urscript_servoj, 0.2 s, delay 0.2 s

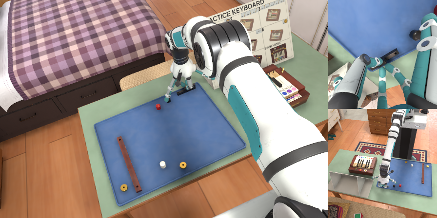R joints 5 74 50 -6 55 -3, 762 -82 41, 0 -8 -100, 100 2 -1, 13, tips 0 -13 144, 110 -35 131, 9 12 144, -9 13 145, -111 -36 131. Torso joints 765. Base. Camera 46 195 826, 63 -14 -77, -36 -92 -13
servoj([0.0881, 1.2991, 0.8804, -0.0976, 0.9592, -0.0556])
rq_move(234)
set_thumb([0.000, -0.013, 0.144])
set_index([0.110, -0.035, 0.131])
set_middle([0.009, 0.012, 0.144])
set_ring([-0.009, 0.013, 0.145])
set_little([-0.111, -0.036, 0.131])
set_torso([0.765])
set_base([0.000, 0.000, 0.0000])

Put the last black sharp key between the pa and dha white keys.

servoj([0.0874, 1.3246, 0.8609, -0.0980, 0.9517, -0.0537])
rq_move(223)
set_thumb([0.000, -0.019, 0.147])
set_index([0.113, -0.036, 0.129])
set_middle([0.011, 0.015, 0.147])
set_ring([-0.011, 0.014, 0.147])
set_little([-0.114, -0.037, 0.128])
set_base([0.000, 0.000, 0.0001])
